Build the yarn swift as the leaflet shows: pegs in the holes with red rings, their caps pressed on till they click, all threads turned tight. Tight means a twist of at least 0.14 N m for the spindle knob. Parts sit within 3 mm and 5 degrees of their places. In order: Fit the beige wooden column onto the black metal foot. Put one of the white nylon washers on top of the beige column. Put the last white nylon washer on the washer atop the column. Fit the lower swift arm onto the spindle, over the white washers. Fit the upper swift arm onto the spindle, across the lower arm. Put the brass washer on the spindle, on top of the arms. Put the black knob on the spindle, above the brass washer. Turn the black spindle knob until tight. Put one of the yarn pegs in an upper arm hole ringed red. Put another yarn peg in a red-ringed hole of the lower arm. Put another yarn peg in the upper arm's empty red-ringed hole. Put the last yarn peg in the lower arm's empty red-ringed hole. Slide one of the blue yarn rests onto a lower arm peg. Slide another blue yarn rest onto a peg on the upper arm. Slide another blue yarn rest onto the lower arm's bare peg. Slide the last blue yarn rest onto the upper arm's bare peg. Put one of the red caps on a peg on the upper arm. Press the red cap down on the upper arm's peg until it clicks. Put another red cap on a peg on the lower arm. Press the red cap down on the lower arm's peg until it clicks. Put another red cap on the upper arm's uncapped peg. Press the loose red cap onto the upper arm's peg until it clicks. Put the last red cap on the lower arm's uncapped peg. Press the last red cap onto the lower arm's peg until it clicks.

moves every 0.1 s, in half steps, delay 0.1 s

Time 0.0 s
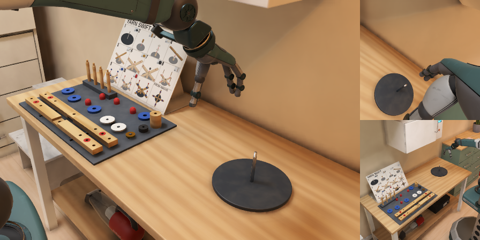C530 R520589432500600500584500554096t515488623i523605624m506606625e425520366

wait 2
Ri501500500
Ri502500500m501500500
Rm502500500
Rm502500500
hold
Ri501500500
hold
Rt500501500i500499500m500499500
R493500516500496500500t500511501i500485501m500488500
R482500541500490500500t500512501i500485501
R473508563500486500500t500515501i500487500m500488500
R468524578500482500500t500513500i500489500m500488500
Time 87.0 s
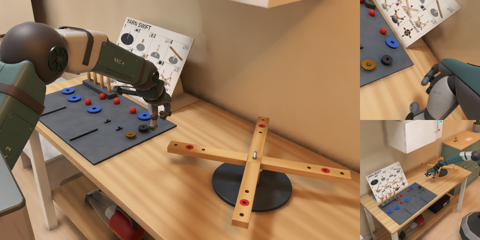C530 R487638483500600500543500591022t516520607i517571606m506544573e444548383

Rt500497499i499504501
Rt500499500
hold
Ri500501500
hold
R498500500
R483496513500496500500
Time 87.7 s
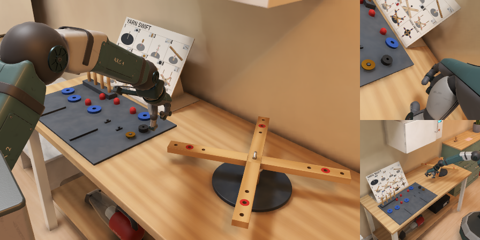C530 R487638483500600500543500591026t516519607i516575607m506544575e444548383

R462494530500492500500
R442502545500488500500
R431514554500486500500
R427524556500486500500
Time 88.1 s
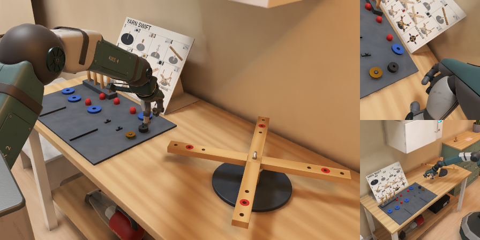C530 R479638489500600500538500593026t516519607i516575607m506544575e441550386

R429528556502488500500
R438530547502490500500
R450532537500492500500
R467522522500494500500
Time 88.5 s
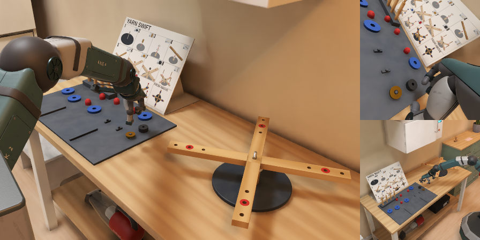C530 R465644500500600500529500596026t516519607i516575607m506544575e437558394

hold
hold
hold
R502526502
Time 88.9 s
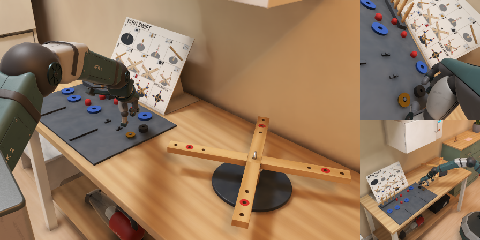C530 R461647503500600500526500597026t516519607i516575607m506544575e436560396

R504550504
R506560506502502500500
R506556504
R504546502
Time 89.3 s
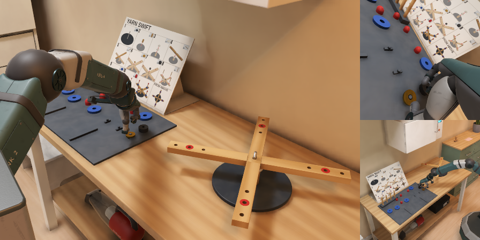C530 R462655504500600500527500596026t516519607i516575607m506544575e436565398

R502534502500500500500
R500518500
hold
hold
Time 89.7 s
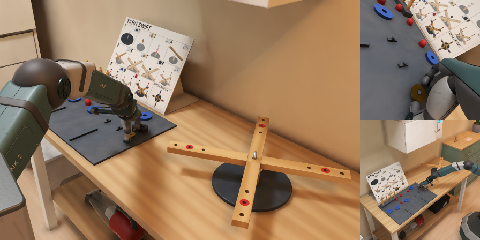C530 R462663504500600500527500596026t516519607i516575607m506544575e437569400

Rt501505500i501495500
hold
Ri500495500
Ri500495501
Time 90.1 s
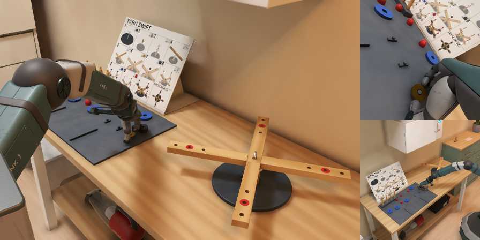C530 R462663504500600500527500596021t517522607i517572607m506544575e437569400

Ri500495501
Rt499496500i501495500
Ri501494500
Ri501494500
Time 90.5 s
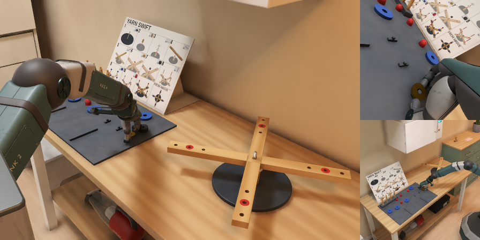C530 R462663504500600500527500596017t517523607i517567608m506544575e437569400

Ri501494500
Rt500501499i500499499
Rt500504499i500498498m500500499
Rt500505499i500497497m500500497
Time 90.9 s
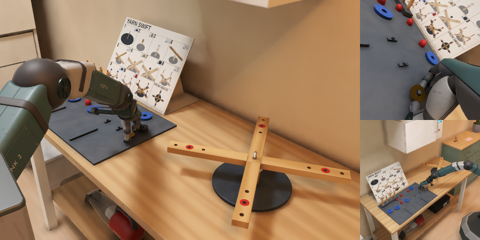C530 R462663504500600500527500596018t516519607i518562609m506544575e437569400

R500494500
R500474500i501495498m500500497
R508454496500502500500i501495499m500500497
R531444480500506500500m500500497
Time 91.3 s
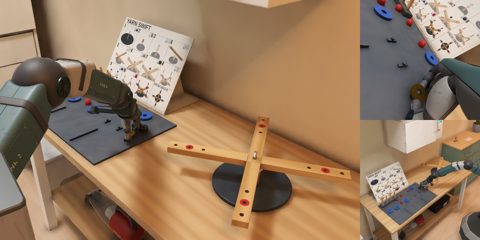C530 R462661504500600500527500596015t516523607i518563608m506544571e437568400

R556444463500510500500
R574448452500512500500m500500497
R581456446498514500500
R587462443498516500500
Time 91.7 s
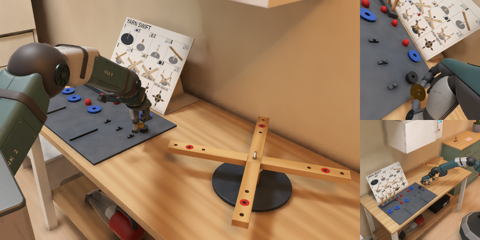C530 R471650499500600501532499595015t516523607i518563609m506544569e440559393

R589464441500516500500m500501498
R589464441500518500500
R591466441498518500500
R593470441498516500500
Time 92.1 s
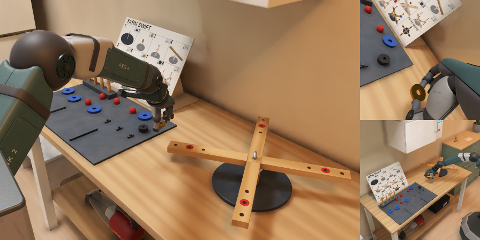C530 R491641485500600501545499589016t516523607i518563609m506545565e446552385

R593472441500516500500
R593472439500518500500
R593472439500518500500
R593476439500518500500
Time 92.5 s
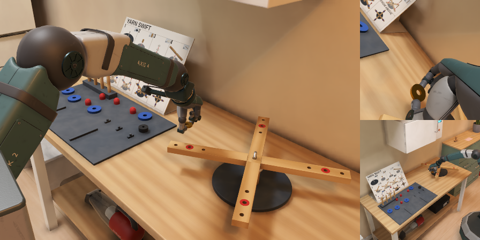C530 R508636474500600500555500584016t516523607i518563609m506545565e452548379

R593476439500518500500
R593476439500516500500
R593478439500516500500
R589480439500516500500
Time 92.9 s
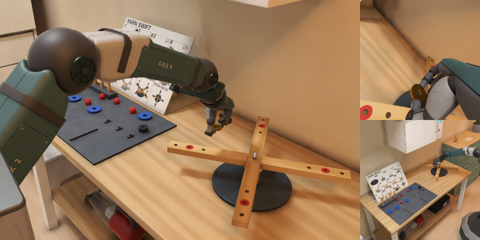C530 R530629460500600500567500574016t516523607i518563609m506545565e458548373

R583484444500514500500
R570494452500512500500
R552504465500508500500
R529504480500504498500
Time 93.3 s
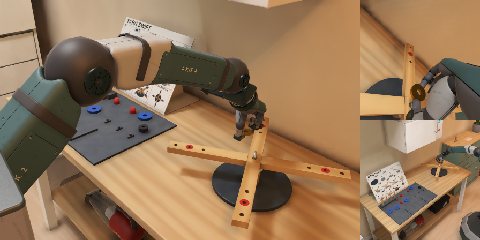C530 R547626448500600500575500566016t516523607i518563609m506545565e465550369

hold
hold
hold
R502518498500498498500
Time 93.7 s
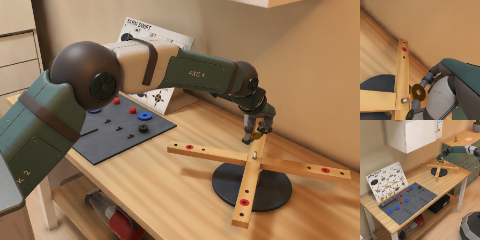C530 R551627446500600500576500565016t516523607i518563609m506545565e467551369

R504534496500496494500
R504538498
R500532498
R500524500
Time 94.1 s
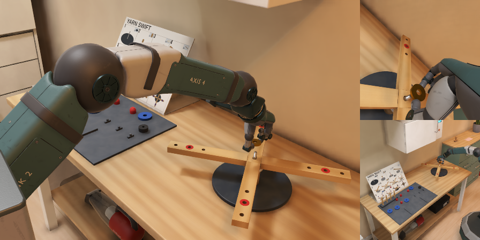C530 R552633445503600500575498567016t516523607i518563609m506545565e467552369

R500518500
R500516500
R498514500
R500514500
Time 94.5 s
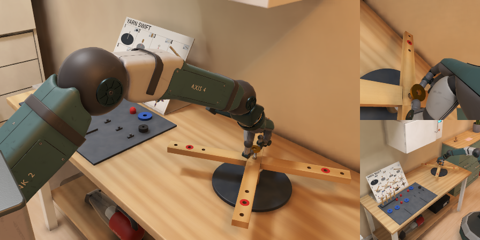C530 R552637445503600500575498567016t516523607i518563609m506545565e468554370

R500514500
R500514500
R498518500
R500510500t500503500i500496499m500500499
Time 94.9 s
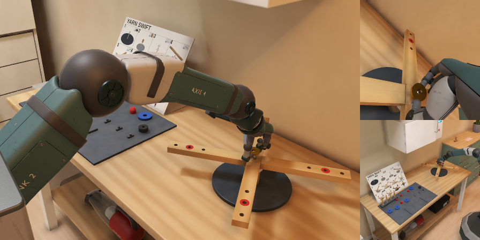C530 R552640445503600500575498567014t516523606i518560608m506545565e469555370

Rt501503500
Rt501503500i500497500
Rt501503499i501497499
Ri500496499
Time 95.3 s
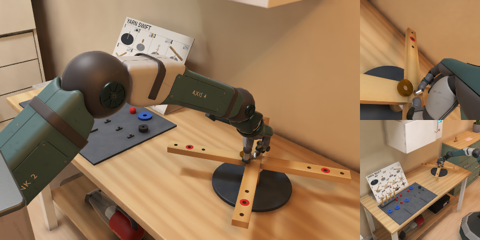C530 R552641445503600500575498567009t517527606i519557607m506545564e469555371

Rt500502500
Rt500502500i500496499
Rt500502500i501496499
Rt500502500
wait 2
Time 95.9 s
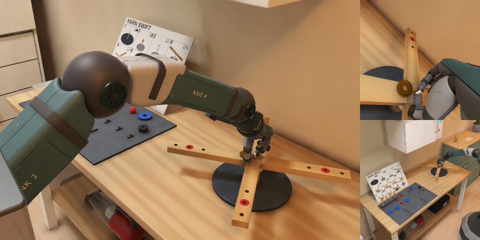C530 R552641446503600500575498566004t517531605i519556608m506545564e469555371

hold
Ri500496498
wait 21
Rt500497500i500502499m500500502
Rt499492502i498512500m500498504
Rt499490502i498518500m500499508
R500498500t499491501i498516500
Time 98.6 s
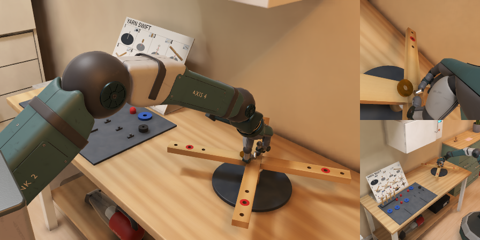C530 R552641445503600500575498566012t517526607i518562607m506543567e469555371

Rt500494500i499510500m500501506
Rt500497499
Rm500500502
hold
hold
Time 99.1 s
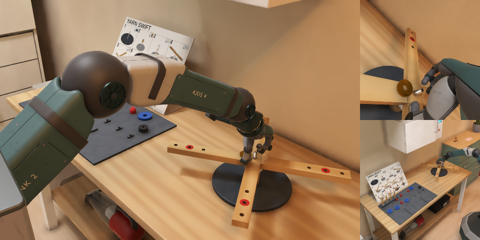C530 R552641445503600500575498567026t517519606i516576608m506544574e469555371

R500496500
R500482500
R498466502500500502500
R490456505
R483454511500500504500
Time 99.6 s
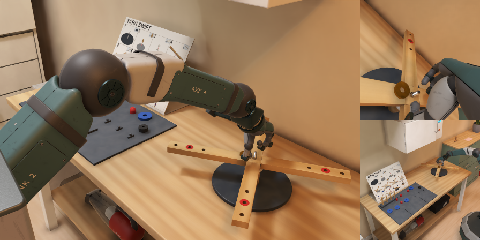C530 R552637446503600500575498566026t517518606i516576608m506544574e468554370

R473468515
R471488518500498504500
R481498511
R492502504500498500500
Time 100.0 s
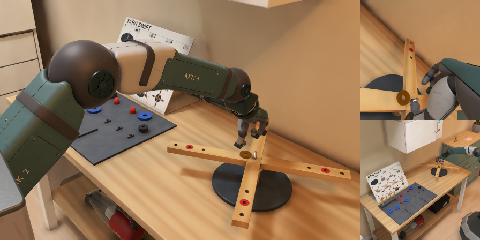C530 R547631448500600500574500567026t517518606i516576608m506544574e465551370

hold
hold
R500518502
R500536502
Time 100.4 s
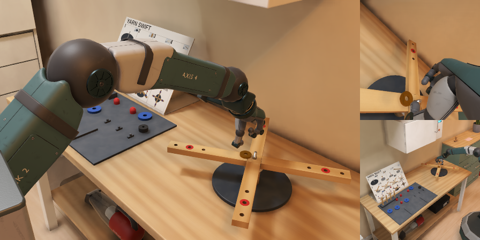C530 R546631449500600500574500567026t517518606i516576608m506544574e465551370

R500544500
R500538500
R500530500
R500524500
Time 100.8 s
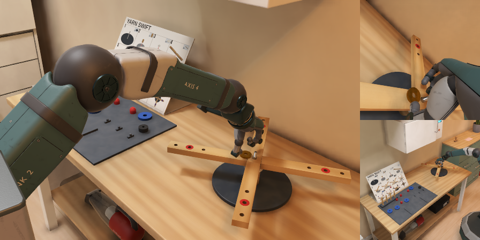C530 R546639449500600500574500567026t517518606i516576608m506544574e467553372

hold
R500504498
hold
hold
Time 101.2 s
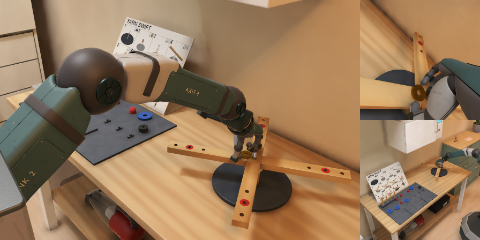C530 R546642449500600500574500567026t517518606i516576608m506544574e467555372

Rt500504500i500495500
hold
Rt500504500i500495500
Ri501495500
Ri501495500
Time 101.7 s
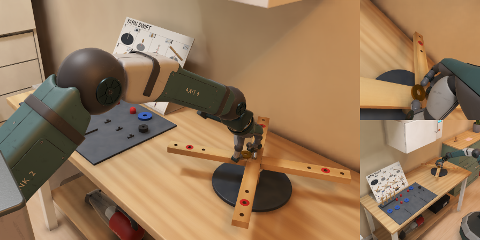C530 R546642449500600500574500567020t516522606i517571608m506544574e467555372

Ri501495500
Rt501503500i501495500
Ri499500500
Rt500502499i500499499m500500499
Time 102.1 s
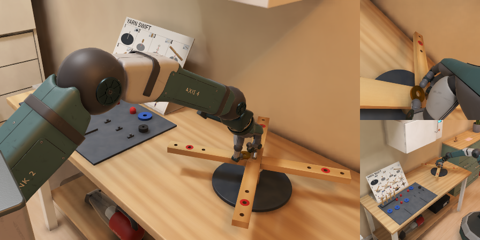C530 R546642449500600500574500567017t516523606i518566608m506544574e467555372

Rt500503499i500497498m500500497
R500500500t500502499
R500488500t500503499i501495499m500500497
R500476502m500500497
